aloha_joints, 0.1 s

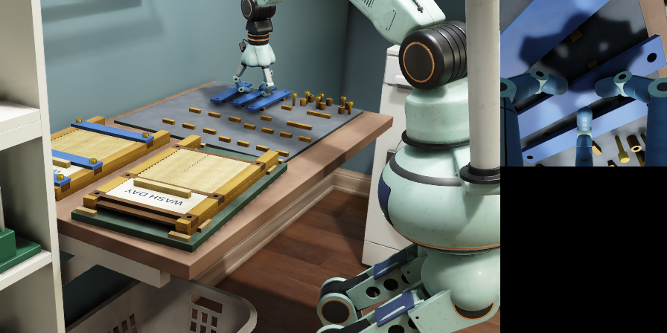R joints 48 49 70 5 51 122, 381 -486 23, -3 -8 -100, -99 -13 4, 33, tips 0 -27 133, 19 11 132, -22 14 133. Torso joints 186. Base. Camera 148 1351 550, 12 -92 -38, -99 -15 4
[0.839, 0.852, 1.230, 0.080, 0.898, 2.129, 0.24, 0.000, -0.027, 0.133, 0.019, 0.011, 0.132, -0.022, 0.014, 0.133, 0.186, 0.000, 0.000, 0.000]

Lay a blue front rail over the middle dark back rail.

[0.839, 0.851, 1.231, 0.080, 0.898, 2.129, 0.13, 0.000, -0.024, 0.131, 0.020, 0.011, 0.132, -0.019, 0.011, 0.131, 0.186, 0.000, 0.000, 0.000]
